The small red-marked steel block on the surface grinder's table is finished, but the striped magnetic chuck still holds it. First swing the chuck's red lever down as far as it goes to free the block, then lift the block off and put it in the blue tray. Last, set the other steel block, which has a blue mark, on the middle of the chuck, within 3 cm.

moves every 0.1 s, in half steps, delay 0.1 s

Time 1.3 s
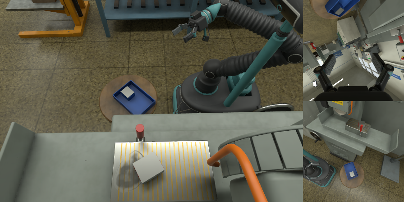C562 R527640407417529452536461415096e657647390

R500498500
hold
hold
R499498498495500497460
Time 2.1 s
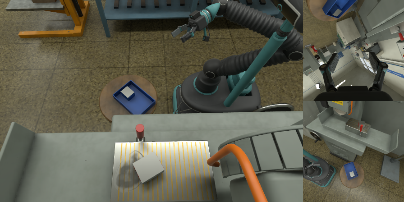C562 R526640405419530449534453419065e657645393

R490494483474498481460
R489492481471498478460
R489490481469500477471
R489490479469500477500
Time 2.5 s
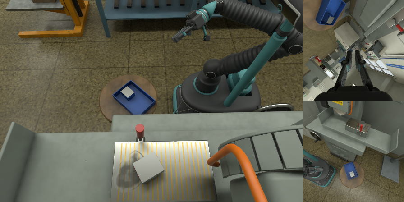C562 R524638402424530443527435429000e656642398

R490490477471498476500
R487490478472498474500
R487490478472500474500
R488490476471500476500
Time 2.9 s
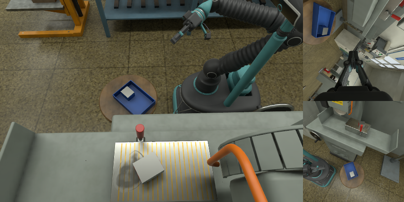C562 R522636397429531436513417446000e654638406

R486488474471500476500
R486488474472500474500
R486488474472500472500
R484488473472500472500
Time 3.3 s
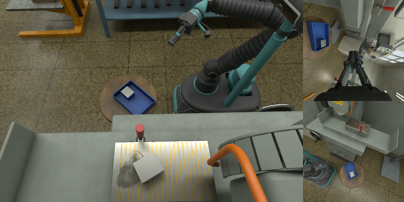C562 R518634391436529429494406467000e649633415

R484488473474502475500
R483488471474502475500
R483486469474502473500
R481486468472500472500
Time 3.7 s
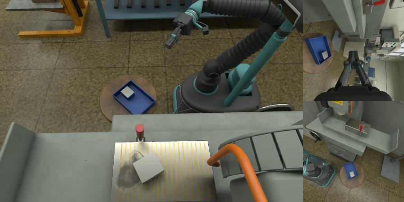C562 R515631385440528425477404484000e646631420

R482484466472500472500
R480484466474502473500
R480484464474502475500
R477484461472502474500
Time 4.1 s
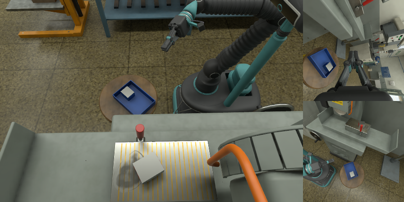C562 R510628377445524420455411505000e638627427

R475482461472502472500
R476480459474504473500
R474480456474504475500
R471478451471504476500
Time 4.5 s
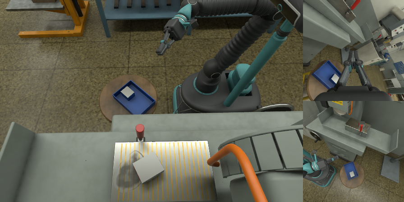C562 R505623368447518417438425523000e630623432

R467478450469504475500
R468474446471506476500
R467474444471508476500
R466472442471508478500
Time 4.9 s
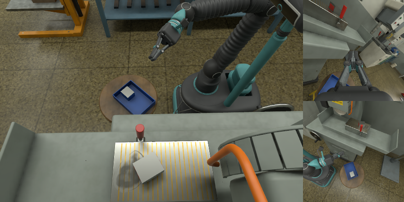C562 R498618356446510416427444540000e621620435

R462472439471510478500
R461468434471512478500
R460470430471514478500
R464472425471514478500
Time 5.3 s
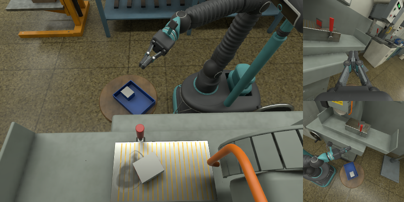C562 R490613344441503419424464554000e612618435

R467474421473516478500
R471478420475518477500
R474482423479518476500
R481486437485514480500
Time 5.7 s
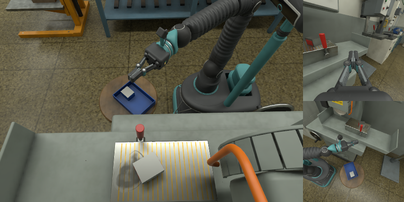C562 R483608327432499426427489567000e599616431

R489486454489512485500
R493488463493512488500
R491490463495512486500
R489492456503516482500
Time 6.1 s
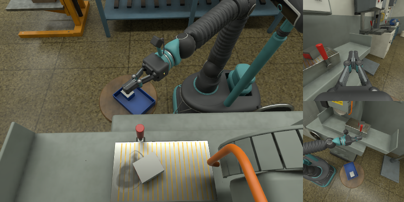C562 R481606317425502433433502575000e592616425

R491494448509522480500
R495498447516522477500
R496500453519518474500
R497502456524512473500
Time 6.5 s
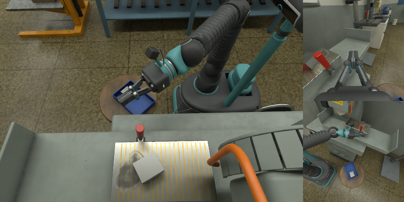C562 R479605306418520446446506584000e584617415

R500502459524506473500
R503502474515502481500
R500500492506500493500
hold
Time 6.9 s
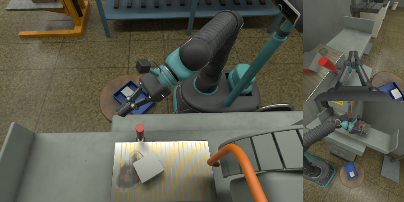C562 R479606299421540453450502586000e575620400

hold
hold
hold
R499500487509498490500
R501502473515494481500
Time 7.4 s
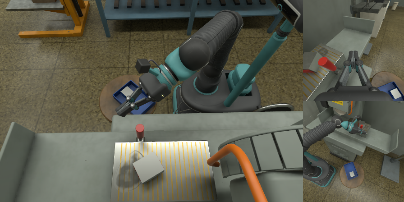C562 R479606299421540453450502586000e573621398

R501504471515492483500
R502500484509494490500
R500500494503496495500
R501500498
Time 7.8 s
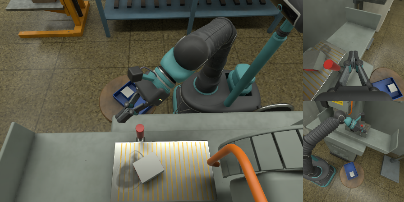C562 R479606294428552454446500584000e568625390

hold
hold
R506502483
R515502467
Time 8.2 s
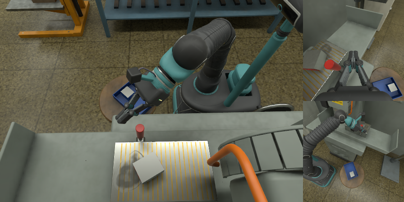C562 R479606294429553453445500584000e567626389

R527504466
R537500477
R546500489500500500500
R551506493
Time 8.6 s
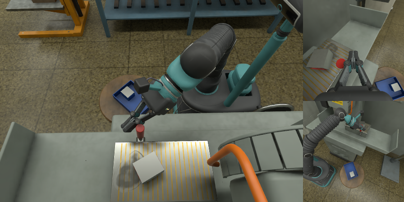C562 R484607288429553454446500584000e568627385

R555512494
R555516494
R555516494
R558514492
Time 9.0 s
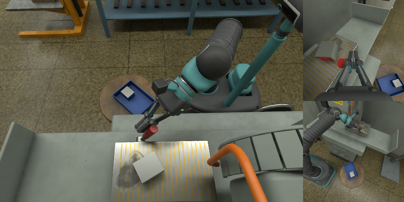C562 R494609289428552454446500584000e576623392

R558514492
R555518494
R547528496
R535536501
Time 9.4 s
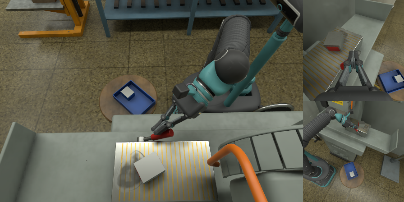C562 R504612288428552454446500584000e580621396

R527538501
R518538501
R512538501
R510536503
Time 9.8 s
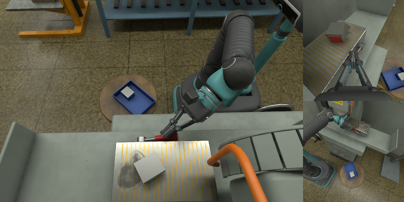C562 R509619288428552453446500584000e583619401

hold
R502518501
hold
hold
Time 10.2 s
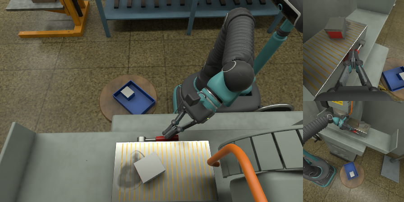C562 R510621288428551453445501584000e584619402

R501502498
R500482500505500497540
R498454501503500497540
R495434497501498498540
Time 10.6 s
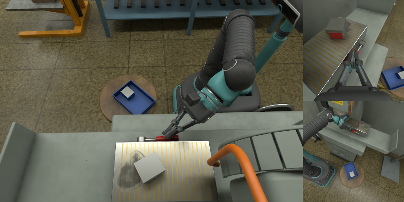C562 R510618288429553454445500584000e583619401

R488444468499498502540
R481462439499498504540
R479482429499498504540
R480490435497498503524
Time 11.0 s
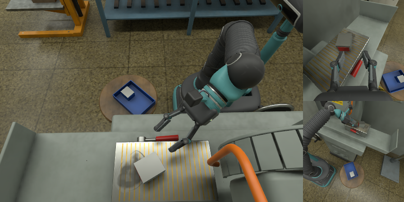C562 R507607280429552452444500583059e579623389

R484496448
R489498464
R496498483
R500498494498500501500
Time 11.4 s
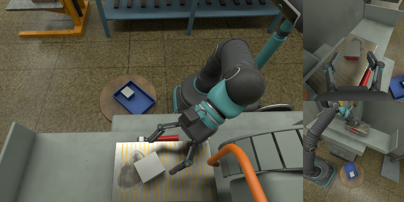C562 R505607270429551452444500583075e573632373

R499496502
hold
hold
R488508491502494499500
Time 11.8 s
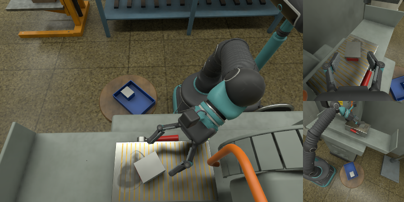C562 R504606270429550451444500583075e573632373

R474516481503490497500
R467524477503490497500
R470520480502492499500
R475518483
